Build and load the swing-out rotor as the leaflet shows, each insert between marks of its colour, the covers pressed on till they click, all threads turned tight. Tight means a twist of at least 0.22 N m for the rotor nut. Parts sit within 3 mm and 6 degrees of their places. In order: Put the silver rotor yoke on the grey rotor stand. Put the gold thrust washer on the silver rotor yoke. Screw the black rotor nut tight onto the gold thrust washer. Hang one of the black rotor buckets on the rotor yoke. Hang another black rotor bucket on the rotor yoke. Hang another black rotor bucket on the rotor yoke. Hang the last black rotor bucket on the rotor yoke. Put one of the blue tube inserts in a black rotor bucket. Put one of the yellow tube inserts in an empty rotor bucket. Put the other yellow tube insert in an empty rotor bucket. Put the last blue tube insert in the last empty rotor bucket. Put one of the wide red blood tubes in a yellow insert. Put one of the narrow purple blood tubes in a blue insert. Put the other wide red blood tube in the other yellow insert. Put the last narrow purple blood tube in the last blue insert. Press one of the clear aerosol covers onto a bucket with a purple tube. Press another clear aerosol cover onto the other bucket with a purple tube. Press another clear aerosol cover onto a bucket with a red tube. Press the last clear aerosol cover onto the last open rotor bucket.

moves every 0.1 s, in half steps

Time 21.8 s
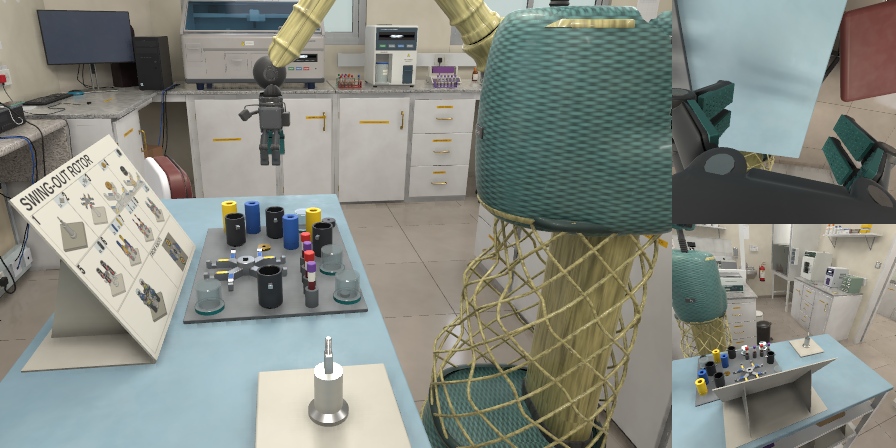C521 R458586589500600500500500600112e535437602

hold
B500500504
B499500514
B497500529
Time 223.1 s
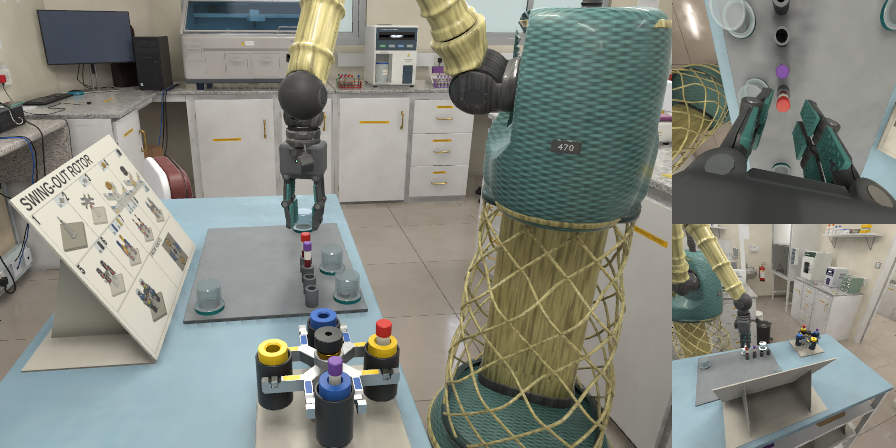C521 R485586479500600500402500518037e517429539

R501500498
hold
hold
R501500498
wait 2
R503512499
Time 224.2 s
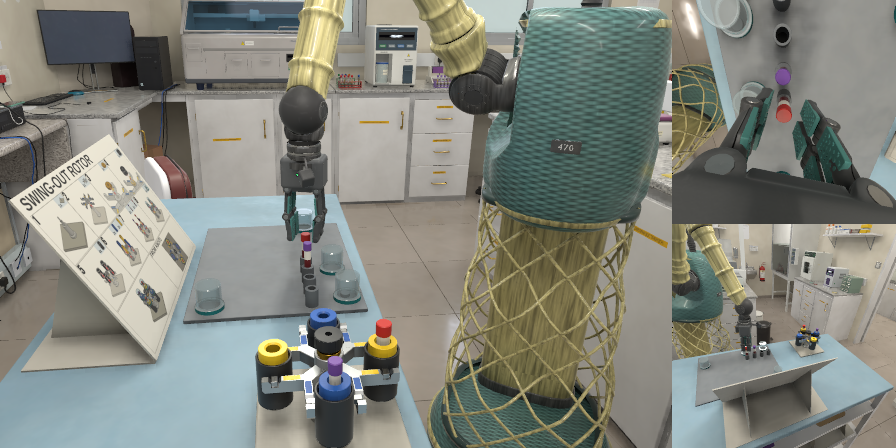C521 R486593479500600500402500518037e515432534

R502516501
R500508500
hold
hold
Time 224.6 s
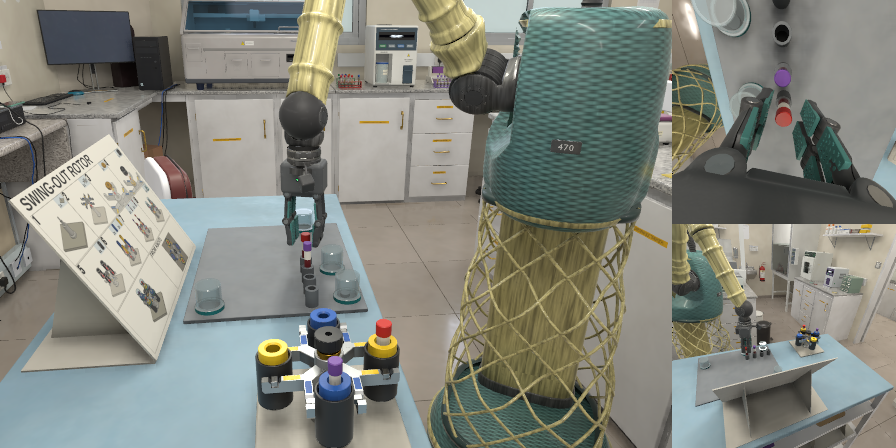C521 R486595479500600500402500518037e514434533

R503500499500500500463
hold
hold
hold
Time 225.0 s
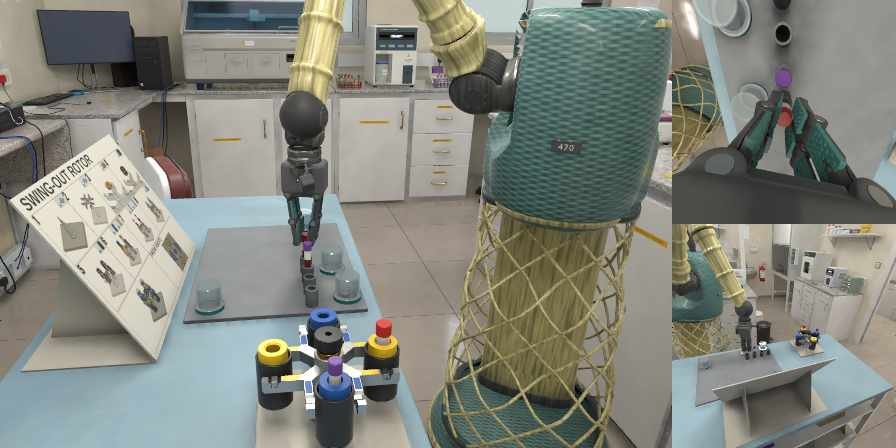C521 R486595479500600500402500518015e514434533

hold
hold
R500484500
R501466498
R503442499
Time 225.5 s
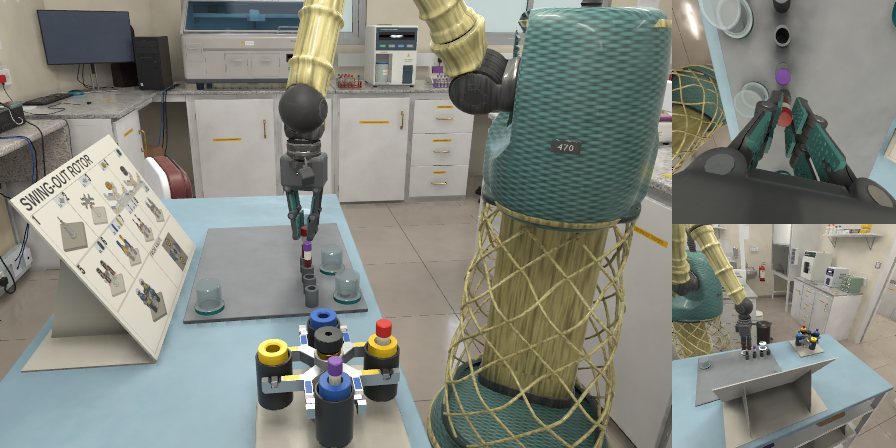C521 R486590479500600500402500518015e515432535

R501420498
R501406491
R501402481e529466553
R499414456
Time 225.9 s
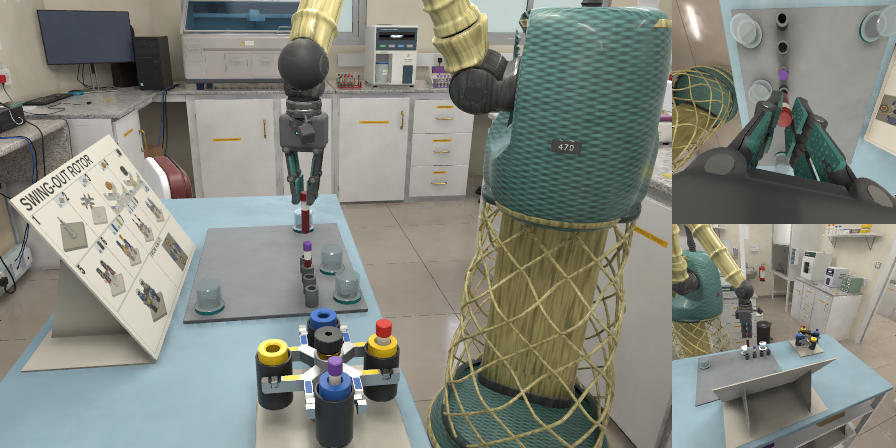C521 R486570476499600499402499518015e522424546

R496432427
R496458406
R497478394
R495490393
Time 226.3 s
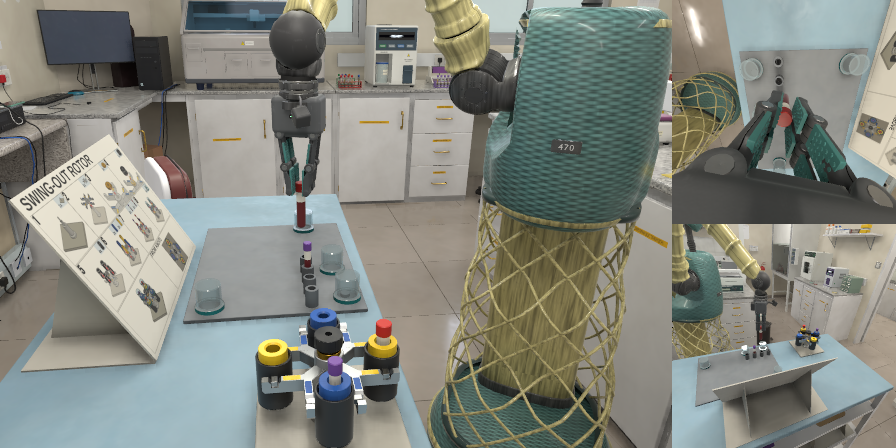C521 R485562456500600500402500518015e524424539

R495496393
R497500394
R497502394
R495502393
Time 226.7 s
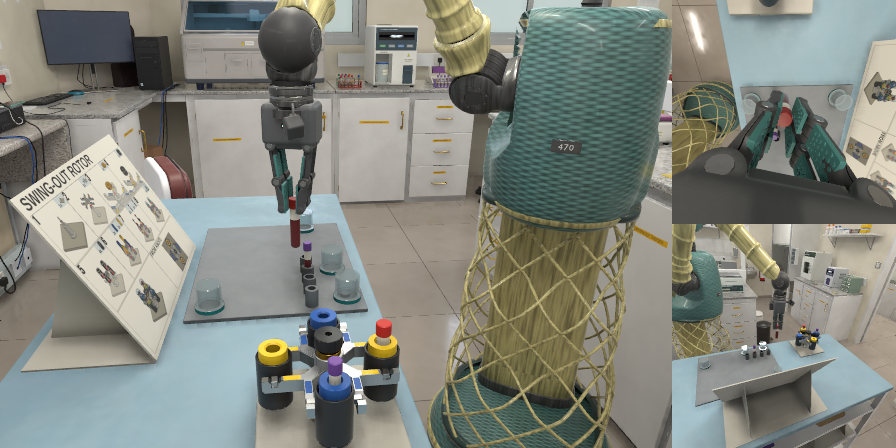C521 R484562433500600501402500518015e524431522

R495500393
R497500394
R497500394
R497502394
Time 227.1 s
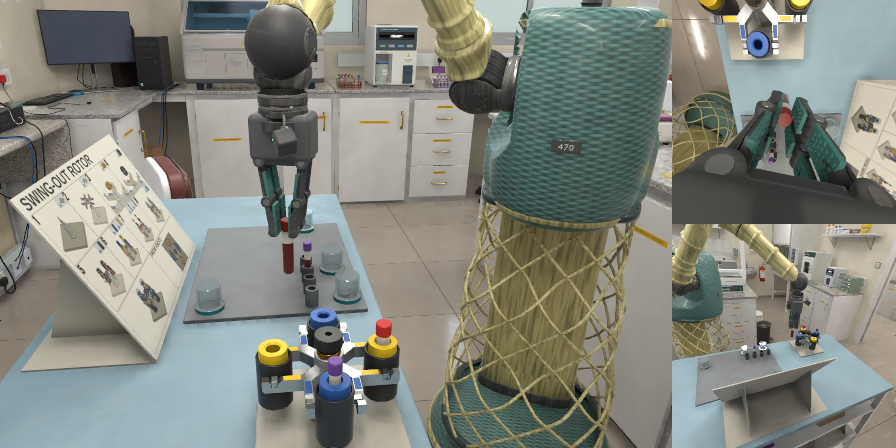C521 R484562410500600500402500518015e524441506

R497502394e499558430
R494502395e499562430
R493504396e505566428
R496506403499500502500e505568431
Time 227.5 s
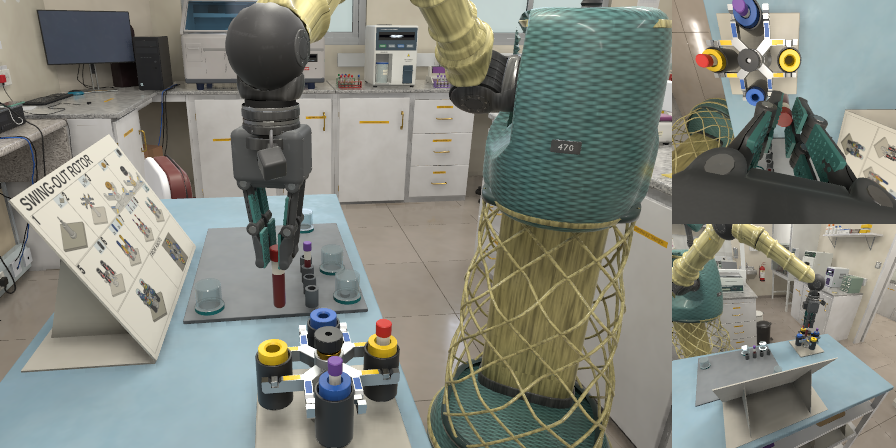C521 R482562388500600501402500518015e525454490

R498510414
R499512437
R499514463
R498508484
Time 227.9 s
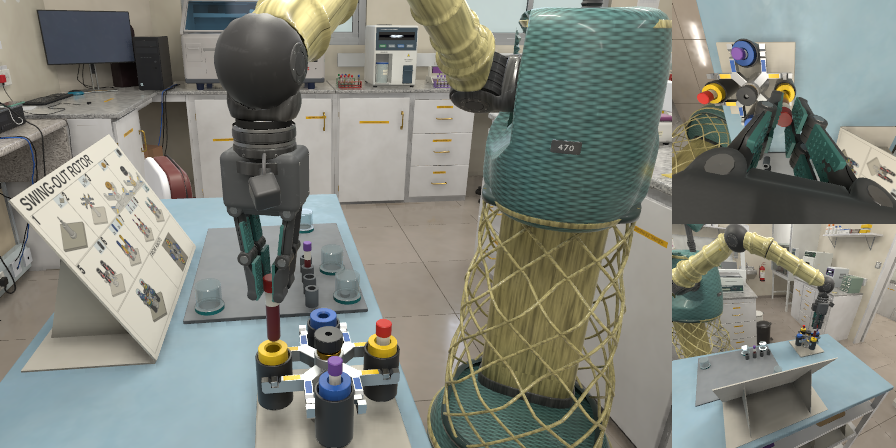C521 R482565375500600500402500518015e526466480

hold
hold
hold
R500500500
R500504500
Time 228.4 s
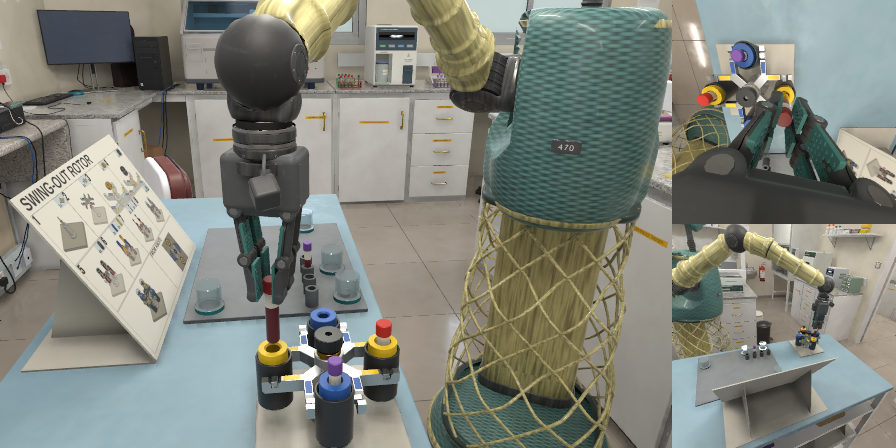C521 R482565375500600500402500518015e526467479

R501510503
R501514503
R499516502
R500518500
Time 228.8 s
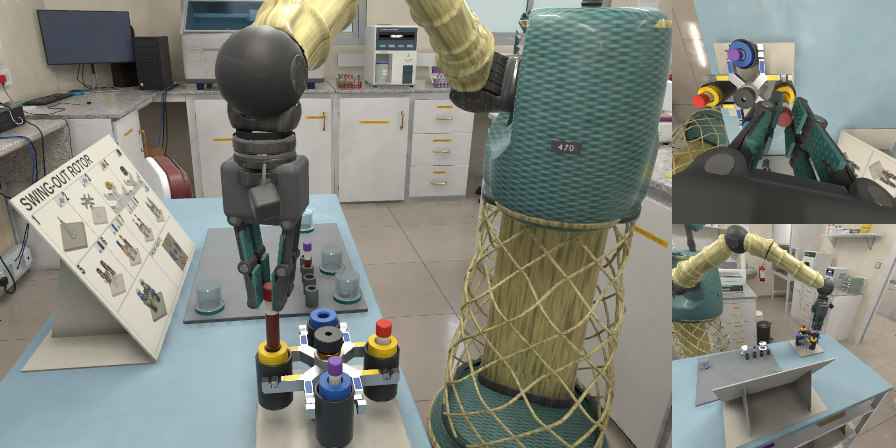C521 R482568376500600500402500518015e526468479

R502522501
R502524501
R501528498
R501532498
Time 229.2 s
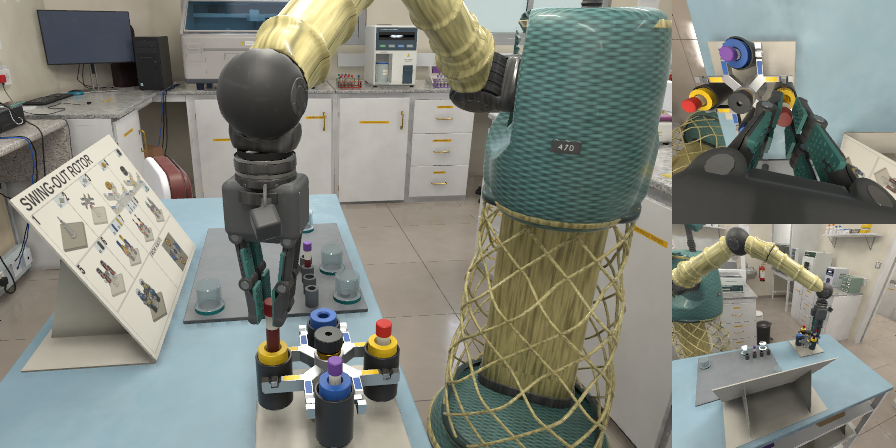C521 R482573376500600500402500518015e525470478

R501532498
R502528501
R502522501
R502518501
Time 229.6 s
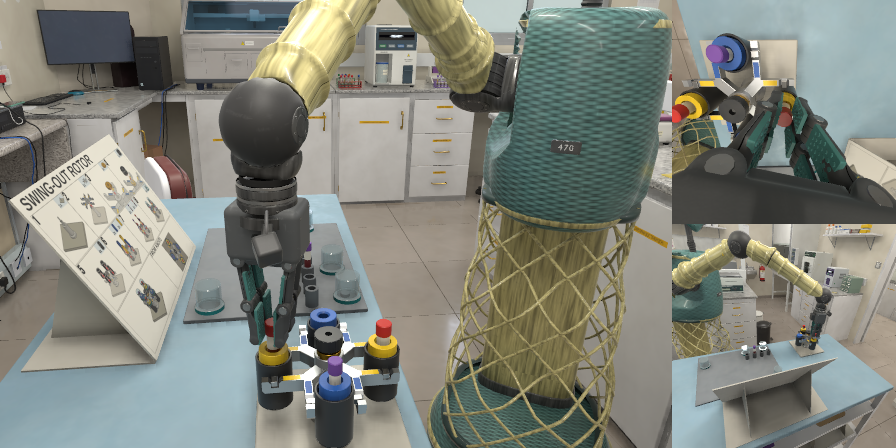C521 R482580376500600500402500518015e525473476

R501514498
R501510498
R502504501
hold
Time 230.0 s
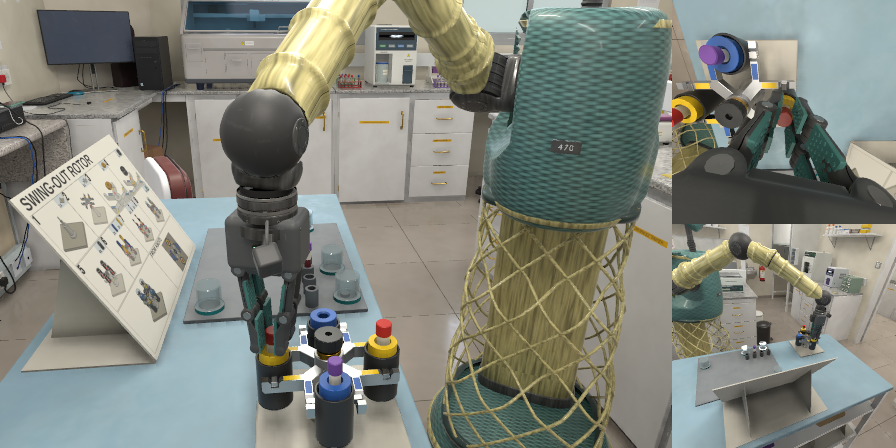C521 R482582375499600500402499518015e524474476

hold
hold
R500500500500500500512
hold
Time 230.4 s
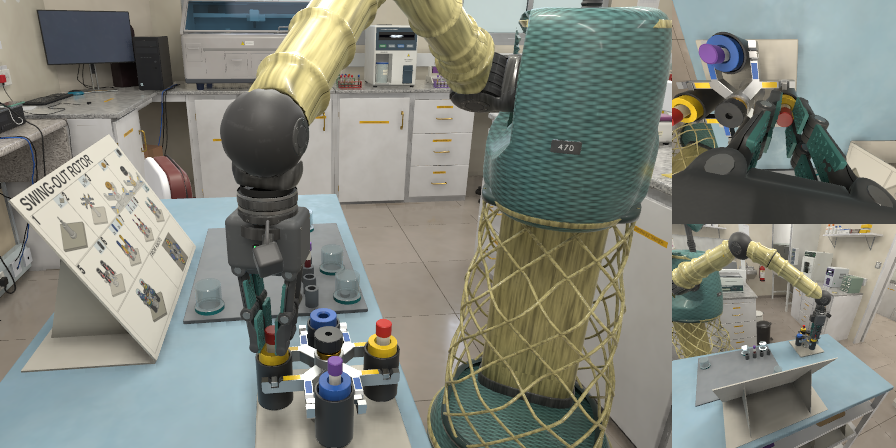C521 R482582375499600500402499518025e524474476

hold
hold
R503492499
R501478498
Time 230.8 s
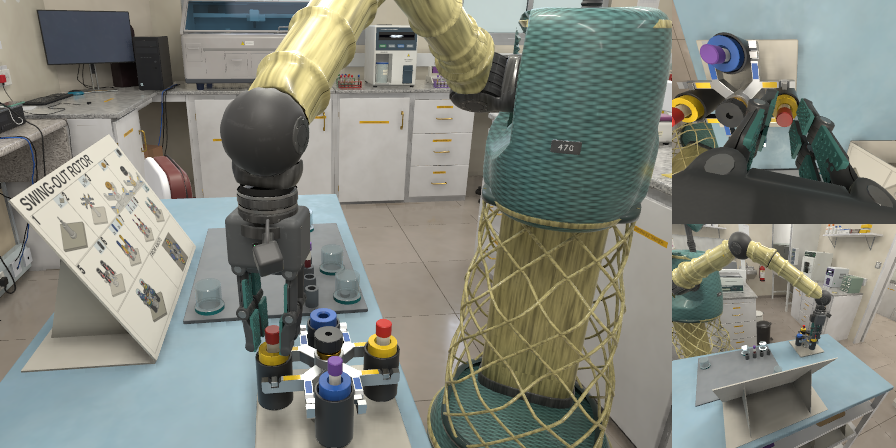C521 R482581375500600500402500518027e525474476

R502462511
R503450531
R504452558500500500507
R507466587
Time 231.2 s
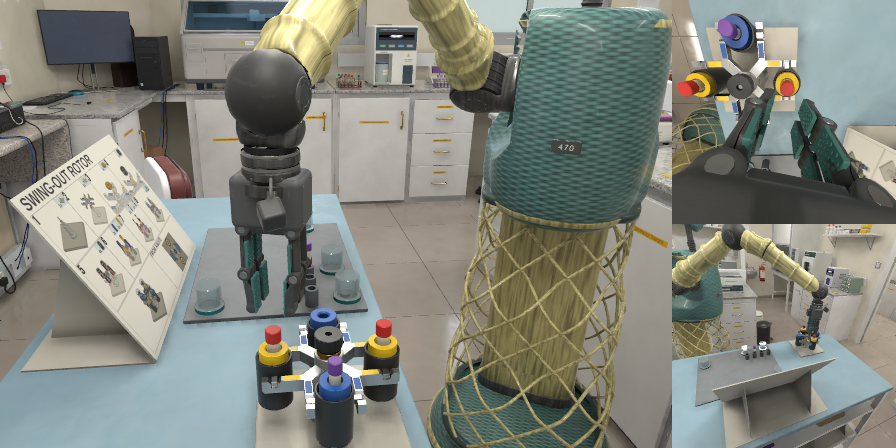C521 R483572384499600500402499518034e525464482

R507482601
R506492605
R508498607
R509498605
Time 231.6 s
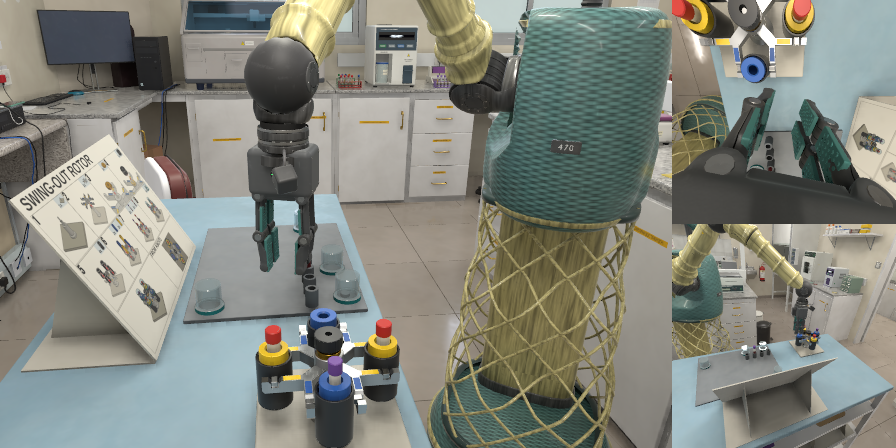C521 R484571407499600499402499518034e524448497

R508498607
R508498607e490454573
R506502605e491458571
R506506605
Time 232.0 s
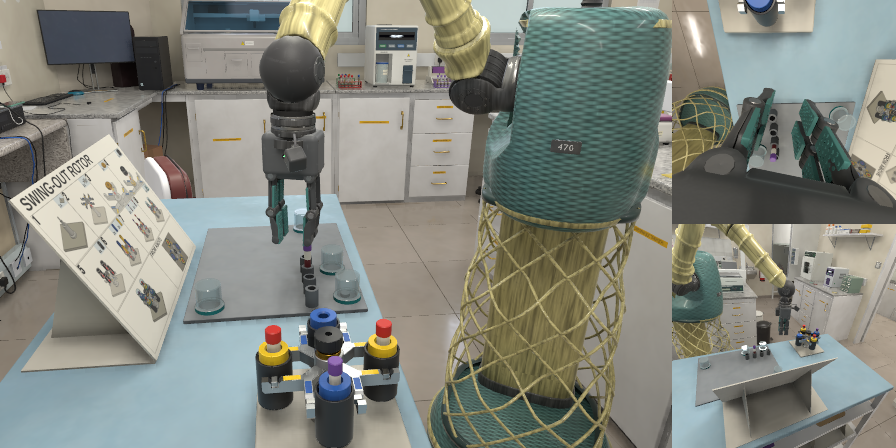C521 R485571430499600499402499518034e522438513

R506510605
R508512602
R508520602
R507528601
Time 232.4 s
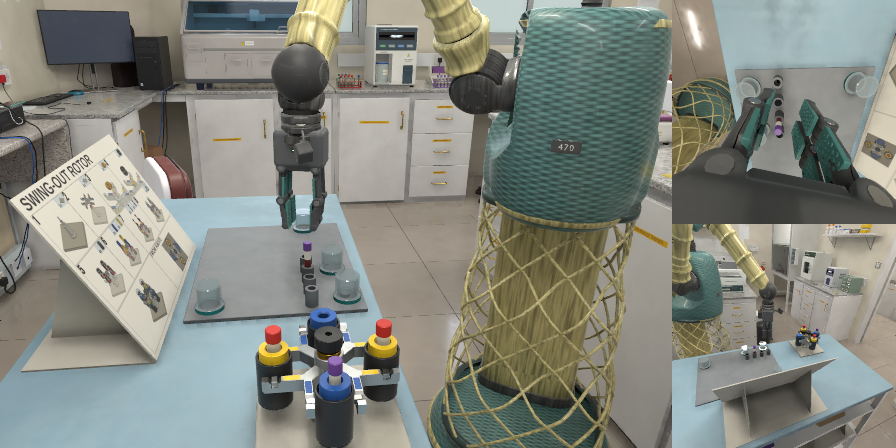C521 R486575452499600499402499518034e522431526

R506536591
R505544578
R504546555
R501540530
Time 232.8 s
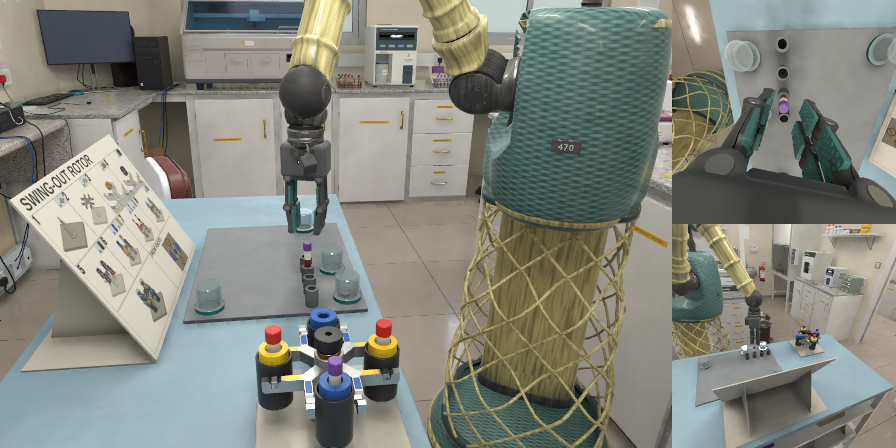C521 R487584467500600500402500518034e520430532

R502526511
R502510504
hold
hold
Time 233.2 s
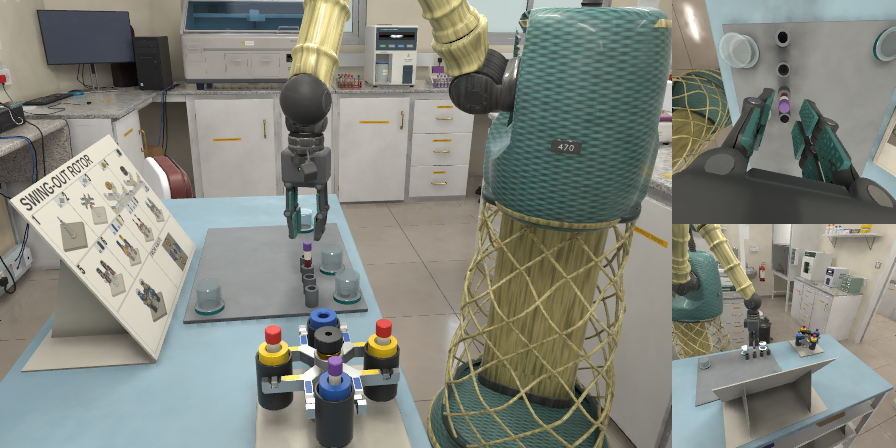C521 R487587468499600500402499518034e519431530

hold
R500512500
R502524501
R502530501
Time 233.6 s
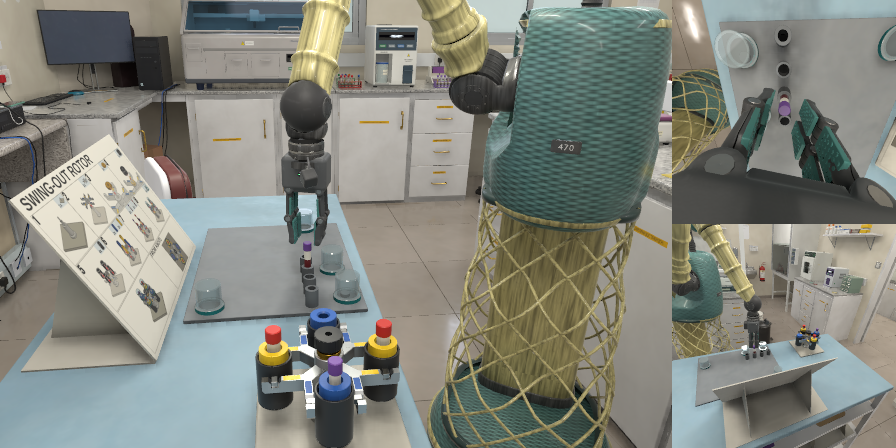C521 R487590468499600500402499518034e518433528

R500528500
R500524500
R502518501
hold
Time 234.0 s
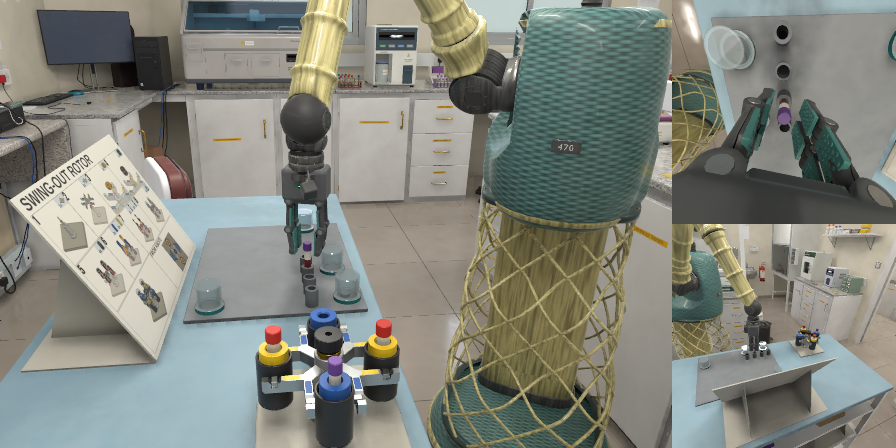C521 R487595468499600500402499518034e516435525

hold
R500498500500500500466
R500500500
hold
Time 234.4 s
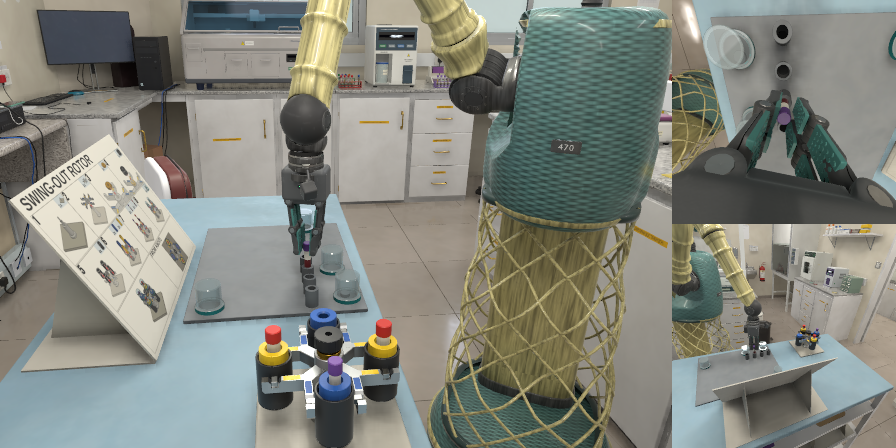C521 R487595468500600500402500518012e516436525

hold
hold
hold
R501484498
R501466498
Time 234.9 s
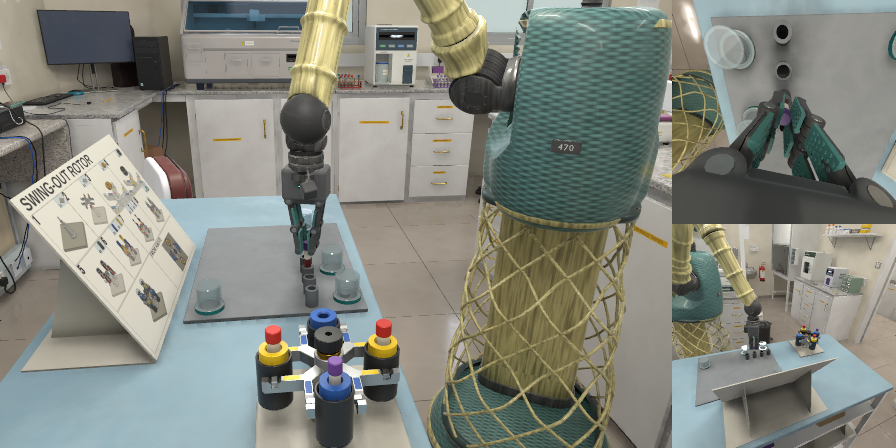C521 R487594468500600500402500518011e517435526

R501438498
R502418494e521464551
R503406478
R505406460
